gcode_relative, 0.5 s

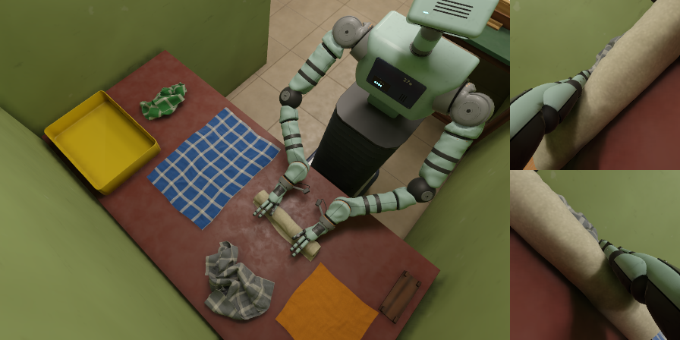R 622 -77 -3, 47 -2 -88, 88 -6 47, 25, tips 46 87 63, 23 121 81, 3 129 86. L 635 112 -4, 47 -4 -88, -88 6 -47, 25, tips 45 -87 63, 23 -121 82, 3 -129 85. Base. Camera 927 111 1178, -30 -27 -91, -68 73 1

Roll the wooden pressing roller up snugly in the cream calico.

T1 G91 G1 X19.8 Y-1.8 Z1.5 A0.0 B0.0 C0.0 S26.9
T1 M100 (thumb) 0.5 1.1 -1.2
T2 G91 G1 X19.8 Y-1.2 Z0.3 A0.0 B0.0 C0.0 S26.5
T2 M100 (thumb) 1.3 -0.4 -1.2
